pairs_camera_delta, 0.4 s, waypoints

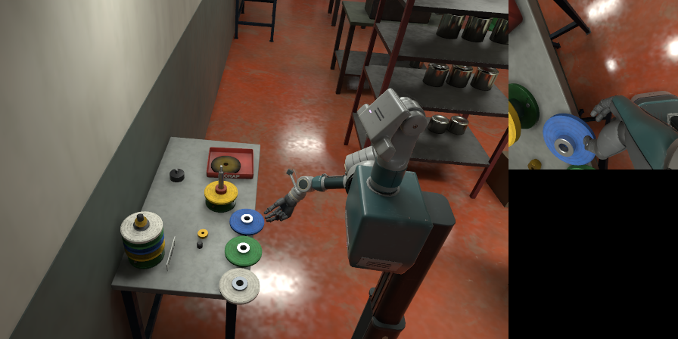R 57 194 1707, -88 45 -14, 13 53 84, 40, tips 15 29 124, 21 85 125, 3 82 126, -10 40 66, -22 39 60. Base. Camera 1246, 6 -78 -63

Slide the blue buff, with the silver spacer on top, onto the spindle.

position x=-32 y=+4 z=-13 rotation rx=-0.2 ry=+0.0 rz=+0.7 grip=-1 thumb thumb_x=+0 thumb_y=+0 thumb_z=+0 index index_x=+0 index_y=+0 index_z=+0 middle middle_x=+0 middle_y=+0 middle_z=+0 ring ring_x=+0 ring_y=+0 ring_z=+0 little little_x=+0 little_y=+0 little_z=+0 | base forward=+0 left=+0 turn_left=+0.0
